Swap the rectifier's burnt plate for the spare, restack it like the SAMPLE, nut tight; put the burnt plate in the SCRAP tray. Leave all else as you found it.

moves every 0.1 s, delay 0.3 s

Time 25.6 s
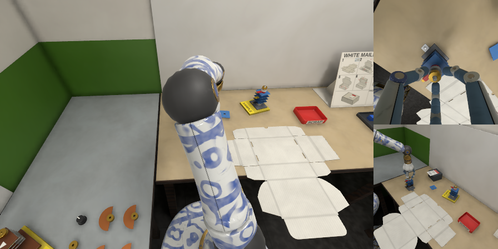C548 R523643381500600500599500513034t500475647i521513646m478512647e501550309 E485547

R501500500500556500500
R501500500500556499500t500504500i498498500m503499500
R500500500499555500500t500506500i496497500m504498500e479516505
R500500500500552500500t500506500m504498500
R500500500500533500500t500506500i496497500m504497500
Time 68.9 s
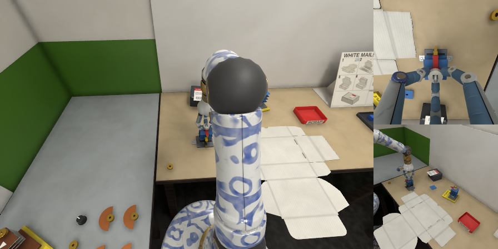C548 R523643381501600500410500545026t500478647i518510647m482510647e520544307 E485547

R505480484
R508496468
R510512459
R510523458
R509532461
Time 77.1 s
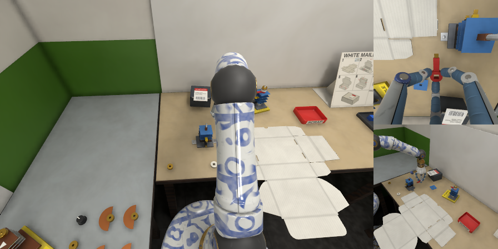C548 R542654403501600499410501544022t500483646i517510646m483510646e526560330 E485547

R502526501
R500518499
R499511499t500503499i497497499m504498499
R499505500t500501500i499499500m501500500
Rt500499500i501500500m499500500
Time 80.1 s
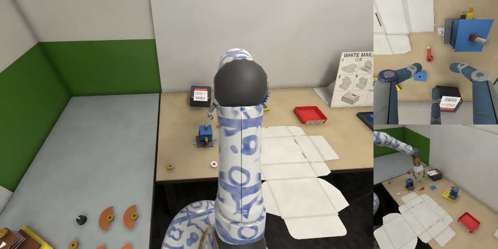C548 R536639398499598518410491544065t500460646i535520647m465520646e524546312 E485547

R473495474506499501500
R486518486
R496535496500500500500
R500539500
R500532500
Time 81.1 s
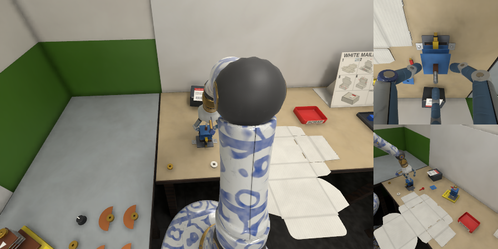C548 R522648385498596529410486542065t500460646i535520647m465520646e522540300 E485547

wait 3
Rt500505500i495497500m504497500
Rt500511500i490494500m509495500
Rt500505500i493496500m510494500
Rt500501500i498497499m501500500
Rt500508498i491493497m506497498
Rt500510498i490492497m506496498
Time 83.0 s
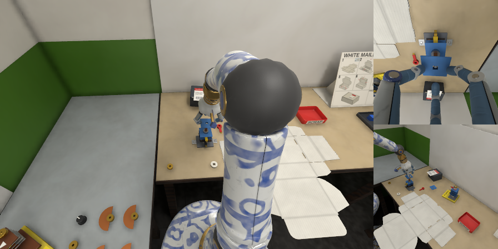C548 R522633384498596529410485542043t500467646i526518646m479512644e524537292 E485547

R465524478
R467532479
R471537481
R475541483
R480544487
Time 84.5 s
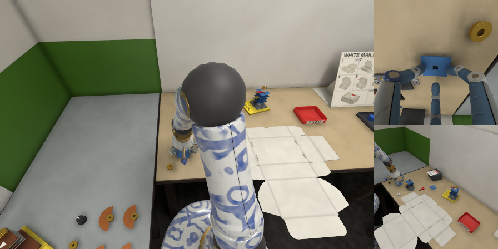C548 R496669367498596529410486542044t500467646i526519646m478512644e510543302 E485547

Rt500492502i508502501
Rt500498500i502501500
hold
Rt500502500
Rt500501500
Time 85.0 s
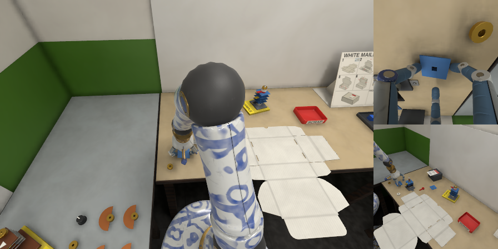C548 R496669367498596529410486542068t500457647i537521647m465520646e510543302 E485547

Ri499499500
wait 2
R500493500t500506500i495498500m505498500
R500485500t500511500i491495500m509495500
R502473501497500500500t500512500i489494500m510494500e508491484
R505462504494500499500t500501500i498499500m501499500
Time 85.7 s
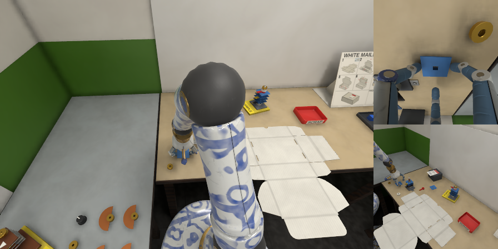C548 R496668367498596529410485542064t500460647i535520647m465520646e511543302 E485547

R510455507492500499500t500504499i494496499m506497499
R517453510492500499500t500503500i498499500m502499500
R523454514491500500500t500505500i496498500m504498500
R529457517491500500500t500501500i498499500
R534464520491500499500t500504498i493496497m507496498
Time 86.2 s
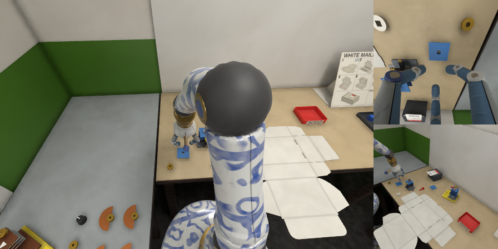C548 R500649370499598520410490543042t500471646i525514646m475514646e517538294 E485547

R538471521491500499500t500501500i499499500m501500500
R536487521491500499500t500503499i496498499m503498499
R532504519493500499500t500499501i502501501m498501501
R519522511i502501501
R507534503t500498501
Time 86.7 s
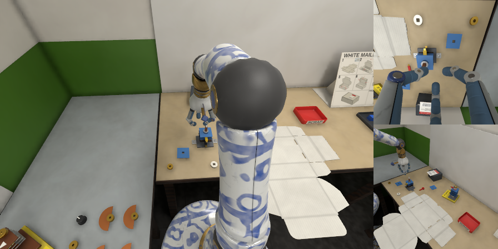C548 R518632379499600504410498544033t500475646i521512646m479512646e521540300 E485547

R501538500500500500500
R500537500
R500528500
R500519499
R500509500
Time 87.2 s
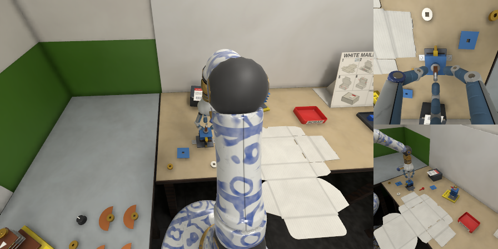C548 R523648382500600500410500544036t500474646i522513646m477513646e520545310 E485547

hold
hold
Rt500505500i496498500m503498500
hold
Rm503498500
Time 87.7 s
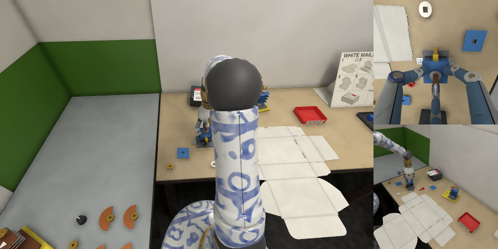C548 R523653382500600500410500544036t500474646i522513646m478513646e520547313 E485547

Rt500505500i496498500m503498500
Rm503498500
Rt500504500i497498500m503498500
Rt500499500i501500500m503498500
Rt500499500i501500500m503498500
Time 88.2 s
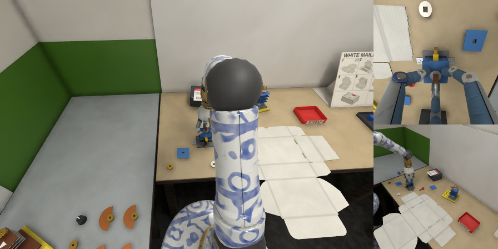C548 R523653382500600500410500544024t500481646i517510646m482510646e520547313 E485547

Rm504498500
Rm501500500
Rt500503499i496498499m503499499
Rt500506498i493496497m505497497
R500498500
R500493500m505497497
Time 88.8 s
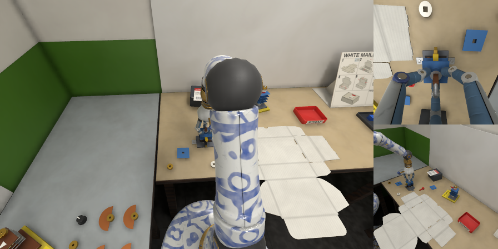C548 R523653382500600500410500544022t500480646i518510646m485508646e520547313 E485547

R500483500
R500474499
R500468500
R500466500
R499466500
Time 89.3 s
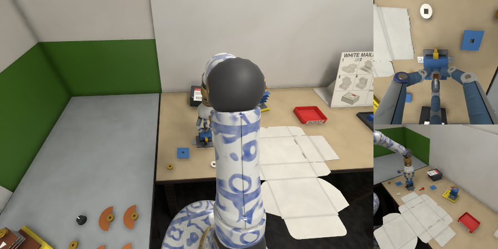C548 R523647381500600500410500544020t500482646i517509646m486508646e521545310 E485547

R497466501
R486477506
R470494513
R459510518
R457520518
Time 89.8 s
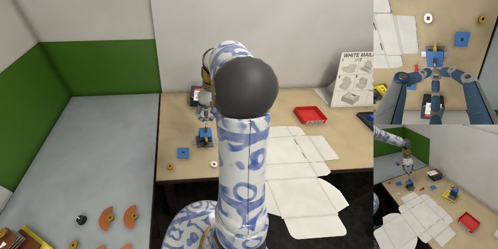C548 R520630383500600501410500544020t500482646i517509646m486508646e521542305 E485547

R459527516
R462532515
R466537514e478521521
R471541513
R477544510
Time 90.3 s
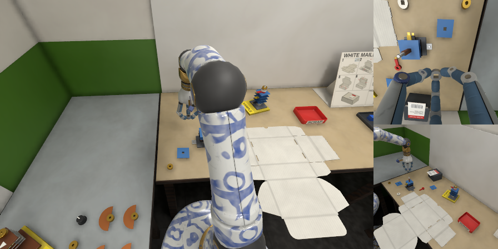C548 R499641391500600500410500544020t500482646i517509646m486508646e512550316 E485547

R483546508
R489543504
R495535502
R499525501
R500517500
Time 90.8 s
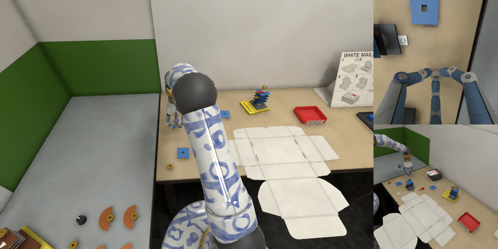C548 R488664396500600500410500544020t500482646i517509646m486508646e504562326 E485547

R500510500t500502499i497498499m502499499
Rt500501500i499500500m501500500
R500503500t500499500i501500500m499500500
Rt500498500i502501500m499501500
Rt500497500i503501500m498501500
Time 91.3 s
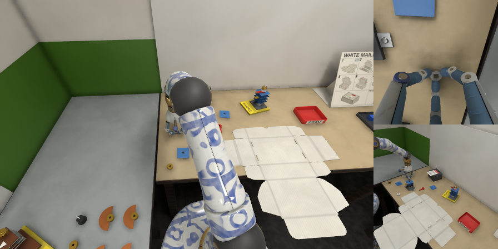C548 R487671397500600500410500544021t500482646i517510646m485509646e503566329 E485547

Rt500496500i503502500m497502500
Rt500492501i507504501m492504501
Rt500490502i508505502m491505502
Rt500490502i508505502m490506502
Rt500491502i507505502m492505502
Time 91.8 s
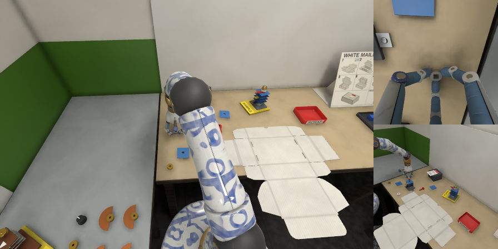C548 R487672397500600501410500544025t500480645i519511645m483509645e503566329 E485547

Rt500493502i507504502m493505502
Rt500498501i501501501m499501501
Rt500504500i495497499m505497499
Rt500505499i493496498m507496498
hold
R500499500t500502499i498499499m502499499
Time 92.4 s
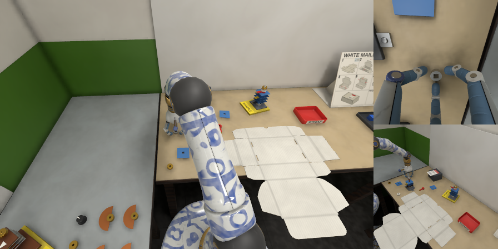C548 R487671397500600501410500544039t500473646i524514646m477513646e503565329 E485547

R499492500500500500500t500494500i507504501m493504501
R501480499501500500500t500486501i515508502m485509502
R503467499504500500500t500485502i516509502m483510502
R508458497506500501500t500490501m488507501
R514453494507500501500
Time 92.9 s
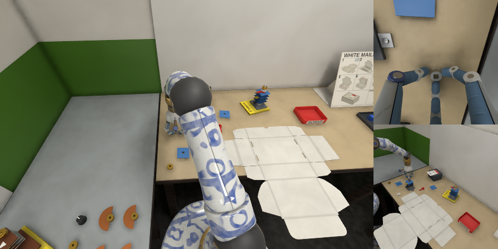C548 R487669396500600500410500544036t500472645i522513645m479512645e503564327 E485547

R521453492507500500500
R527455491507500500500
R532459489507500500500
R537464487507500500500
R541469486507500500500
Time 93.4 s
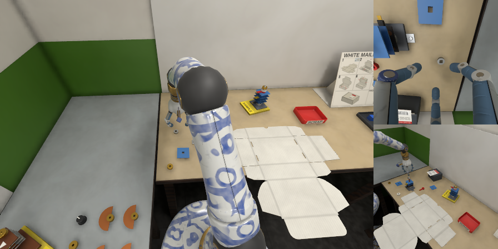C548 R494647394499599512410494543066t500459647i535520646m465520646e511548312 E485547

R544474485507500500500
R541487486506500500500
R533504489505500500500
R521521494
R509533497501501500500
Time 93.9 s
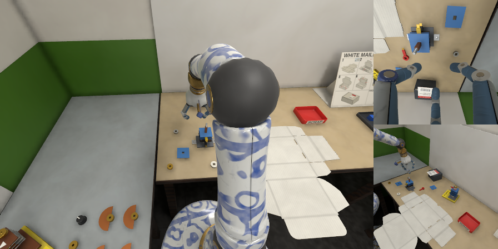C548 R515630387498597526410487542066t500459647i535520646m464521646e522538294 E485547

R501538499
R500538500500500500500
R500532500
R500524500
R500514500
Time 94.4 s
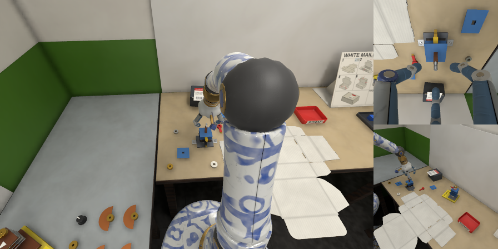C548 R522644385498596529411485542066t500459647i535520646m464521646e523540299 E485547

hold
R500501500
hold
hold
Rt500505500i495497500m504497500
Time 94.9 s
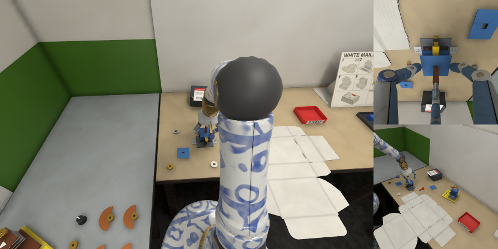C548 R523653385498596529410485542066t500459647i535520646m464521646e522541303 E485547

Rt500511500i490495500m509495500
Rt500505500i493496500m510494500
Rt500501499i498498499m501500500
Rt500504498i495495498m502499499
R500501500
R500498499t500508498i493494498m504498498
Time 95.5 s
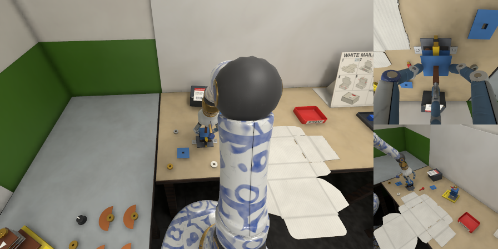C548 R523652385498596529410485542055t500463647i531520647m473516646e522541303 E485547

R500493498t500507499
R500484498t500505499i494495498m504498499
R500475499
R500469500
R500466500i496495499
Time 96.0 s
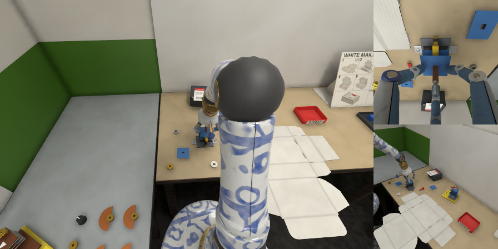C548 R522649384498596529410485542047t500467646i527518646m475514644e523540300 E485547

R500465500
R500465500
R493472500
R479484500
R466499501
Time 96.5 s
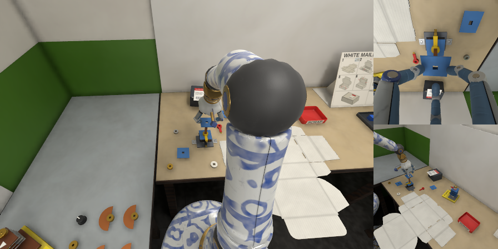C548 R522632384498596530410485542045t500467646i526518646m477513644e525537292 E485547

R459514501
R458526500e481506513
R461534500
R465538500
R471542500
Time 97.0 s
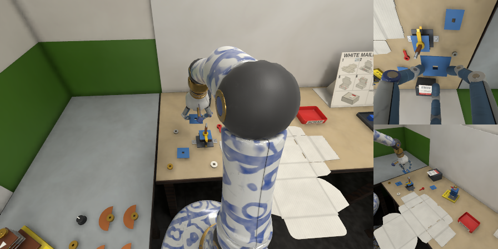C548 R506633384498596529410486542045t500467646i526518646m477513644e519538294 E485547

R478545500
R484547500
R490542499
R495534499
R499525500
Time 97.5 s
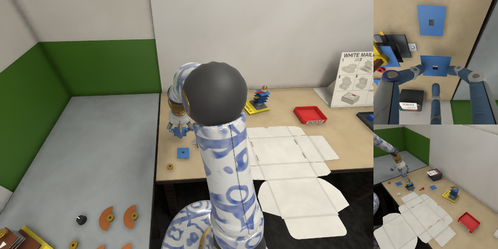C548 R491656385498596529410486542045t500467646i526518646m477513644e509545305 E485547

R500517500
R500509500t500504499i497495498m499501500
Rt500499500i502498499m494503501
R501501500t500494501i507501501m489506502
Rt500492501i509502501m489506502
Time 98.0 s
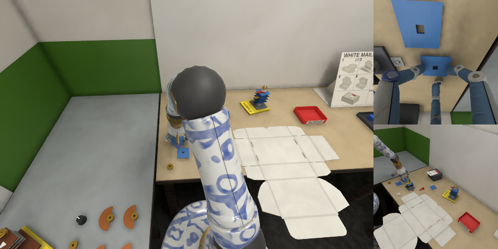C548 R490669385498596529410485542045t500467646i526518646m477513644e505550312 E485547

Rt500492501i509503501
Rt500494501i508502501
Rt500498500
Rt500501500i501500500
Ri498500500
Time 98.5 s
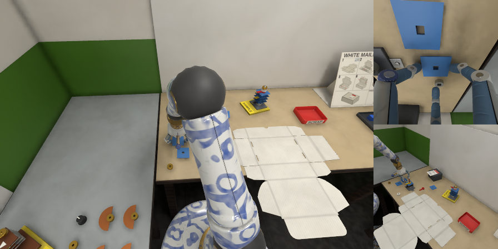C548 R490669385498596529410485542066t500458647i536521646m466520646e505550312 E485547

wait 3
R500494500t500506500i495497500m505497500
R500486500t500511500i490494500m509495500
R502475499497500500500t500512500i489494500m510494500
R505465500495500499500t500503499i496498499m504498499
R511458500493500499500t500506498i492495497m508495498
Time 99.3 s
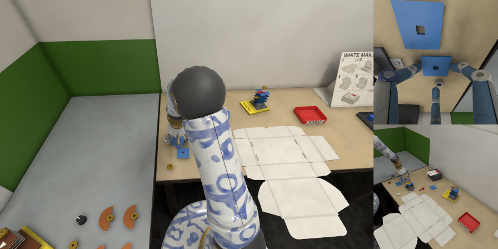C548 R490667385498596529410485542060t500462647i533519647m468519646e506549310 E485547

R518455499492500499500t500501500i500499500m499500500
R526456499491500500500t500503500i496498500m503498500
R531460499491500500500t500505499i494496498m506497498
R537465498491500499500t500500501i499500500m500500501
R541470498491500499500t500503499i497498499m503498499
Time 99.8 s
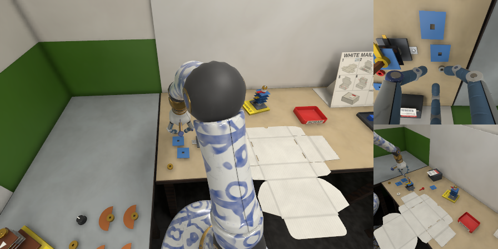C548 R496647384499598519410490543040t500472646i524514646m476514646e514543304 E485547

R545478497492501499500t500498501i504502502m497502502
R545489497492500499500
R531509498494500499500
R514527500
R503537500t500499500
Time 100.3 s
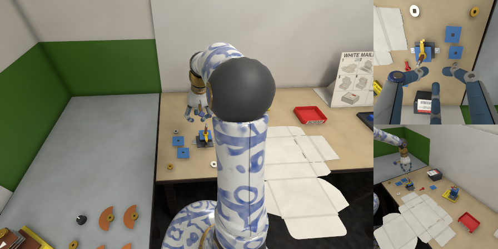C548 R517632382500600505410498544035t500474646i522512646m478513646e522541303 E485547

R501538500500500500500
R500537500e494509515
R500534500
R499526500
R500517500
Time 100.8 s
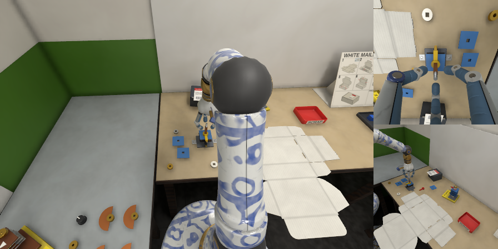C548 R523647382500600500410500544039t500472646i524513647m477514647e521546311 E485547

R500508500
hold
hold
Rt500502500i498499500m503498500
Rt500504500i496498500m505497500
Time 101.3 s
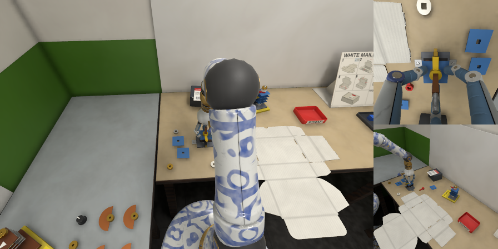C548 R523657382500600500410500544039t500472646i524513646m477514647e520548315 E485547

Rt500504500m501499499
Rt500504500i496498500m500500499
Rt500504500i496498500
Rt500504501
Rt500504501i497498501
Rt500500499i499499500m502499500
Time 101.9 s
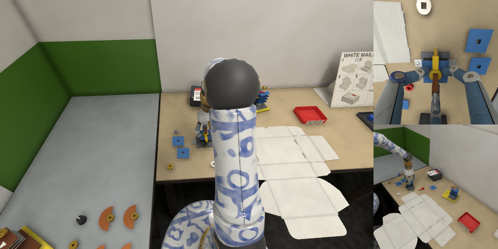C548 R523657382500600500410500544032t500477646i519511646m477513647e520548315 E485547

Rt500503498i495497498m506496498
Rt500504497i494496496m508496497
Rm507496497
R500495499
R500488499t500504499i495497498
